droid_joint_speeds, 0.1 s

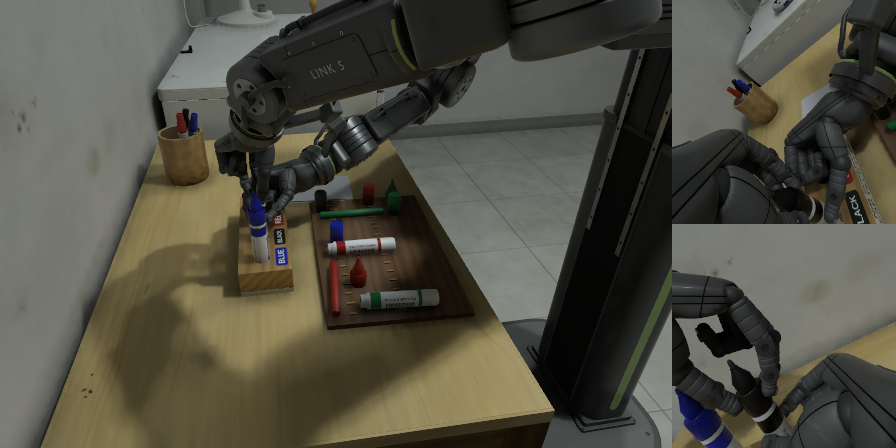R joints 20 10 -47 80 -25 -18 126, 571 70 828, 36 87 -33, 93 -38 1, 7, tips 13 26 104, 13 53 105, 5 37 53, -9 36 47, -18 35 43. L joints 84 32 -108 80 105 -34 -33, 573 73 869, 5 3 -100, -35 94 1, 15, tips 13 -25 105, 20 -52 105, 6 -52 105, -8 -33 51, -17 -33 46. Torso joints 736. Base. Camera 555 682 1195, -13 -83 -54, -99 16 -1

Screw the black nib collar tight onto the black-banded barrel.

[0.00, 0.00, 0.00, 0.00, 0.00, 0.00, 0.00, 1.00, 0.000, 0.000, 0.000, 0.000, 0.000, 0.000, 0.000, 0.000, 0.000, 0.000, 0.000, 0.000, 0.000, 0.000, 0.000, -0.32, -0.39, 0.63, -0.93, 0.49, -1.38, -2.50, 1.00, 0.000, 0.000, 0.000, 0.000, 0.000, 0.000, 0.000, 0.000, 0.000, 0.001, 0.001, -0.014, 0.000, 0.000, 0.000, 0.001, 0.000, 0.000, 0.00]
